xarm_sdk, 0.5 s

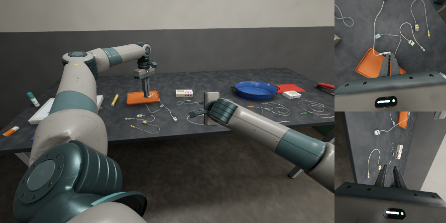R 613 392 979, 54 66 -53, 33 41 85, 24. L 510 728 931, -7 -10 -99, -96 -26 9, 5. Camera 112 70 1389, 52 60 -61, 76 -65 0
right.set_servo_cartesian([613.4, 392.3, 978.9, 121.9, 0.2, 141.0])
right.set_gripper_position(160)
left.set_servo_cartesian([510.4, 727.5, 931.3, 174.9, -4.3, -74.7])
left.set_gripper_position(34)

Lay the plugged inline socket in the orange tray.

right.set_servo_cartesian([618.3, 388.6, 978.8, 122.0, 0.3, 139.5])
left.set_servo_cartesian([475.3, 834.3, 896.6, 179.9, 0.4, -60.1])
left.set_gripper_position(0)
